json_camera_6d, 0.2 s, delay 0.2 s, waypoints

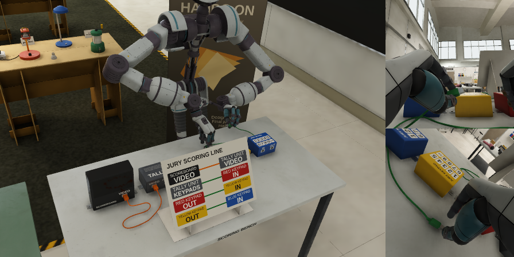R 72 82 1992, -8 83 55, 66 45 -60, 10, tips 21 36 153, 23 80 155, 9 52 91. L 230 -26 2074, -6 86 -50, -55 39 74, 8, tips 21 -42 153, 30 -72 155, 6 -70 154. Base. Camera 1268, 6 -81 -58
{"right": {"position": [0.072, 0.082, 1.992], "rotation": [0.746, -0.316, 0.586, 0.662, 0.451, -0.599], "gripper": 0.010, "thumb": [0.021, 0.036, 0.153], "index": [0.023, 0.080, 0.155], "middle": [0.009, 0.052, 0.091]}, "left": {"position": [0.230, -0.026, 2.074], "rotation": [-0.834, -0.321, -0.449, -0.549, 0.390, 0.740], "gripper": 0.008, "thumb": [0.021, -0.042, 0.153], "index": [0.030, -0.072, 0.155], "middle": [0.006, -0.070, 0.154]}, "base": [0.000, 0.000, 0.000]}

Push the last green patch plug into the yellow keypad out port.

{"right": {"position": [0.060, 0.086, 1.980], "rotation": [0.730, -0.562, 0.389, 0.661, 0.436, -0.611], "gripper": 0.011, "thumb": [0.021, 0.036, 0.153], "index": [0.023, 0.080, 0.154], "middle": [0.009, 0.053, 0.092]}, "left": {"position": [0.230, -0.026, 2.075], "rotation": [-0.832, -0.318, -0.454, -0.551, 0.386, 0.740], "gripper": 0.000, "thumb": [0.024, -0.065, 0.144], "index": [0.029, -0.054, 0.148], "middle": [0.007, -0.063, 0.151]}, "base": [0.000, 0.000, 0.000]}
